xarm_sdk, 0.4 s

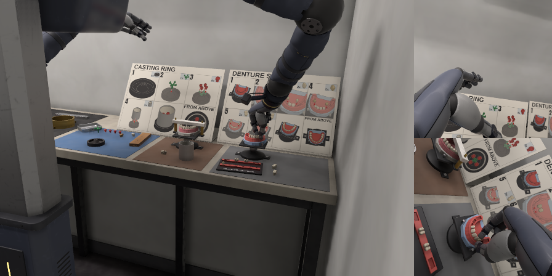R 468 -409 86, 16 -11 -98, 79 61 6, 0, tips 15 37 124, 16 57 124, 7 44 67, -10 41 59, -22 40 54. L 561 36 395, 39 -74 -55, -92 -26 -29, 96, tips 15 12 123, 21 -106 124, 4 -106 125, -13 -107 122, -28 -104 102. Base. Camera -594 -497 410, 92 23 -31, 25 -97 3
right.set_servo_cartesian([468.4, -409.0, 85.6, 176.4, 10.6, 127.1])
right.set_gripper_position(0)
right.move_thumb(15.3, 37.0, 123.6)
right.move_index(16.2, 57.1, 124.4)
right.move_middle(6.8, 43.8, 66.9)
right.move_ring(-10.1, 41.5, 59.3)
right.move_little(-21.7, 40.1, 53.9)
left.set_servo_cartesian([561.0, 35.5, 394.6, -152.2, -51.5, -96.5])
left.set_gripper_position(850)
left.move_thumb(15.0, 12.0, 123.1)
left.move_index(21.1, -105.6, 124.2)
left.move_middle(4.0, -106.2, 125.3)
left.move_ring(-12.6, -106.9, 121.5)
left.move_little(-28.1, -104.4, 102.2)
base.move(0.0, 0.0, 0.0)

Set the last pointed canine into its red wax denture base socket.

right.set_servo_cartesian([468.6, -409.0, 85.6, 176.4, 10.6, 127.1])
right.set_gripper_position(37)
right.move_thumb(15.3, 31.9, 124.2)
right.move_index(15.7, 61.5, 125.1)
right.move_middle(6.3, 43.3, 71.1)
right.move_ring(-10.1, 41.5, 61.9)
right.move_little(-20.8, 38.6, 56.4)
left.set_servo_cartesian([560.9, 35.6, 394.7, -152.1, -51.5, -96.5])
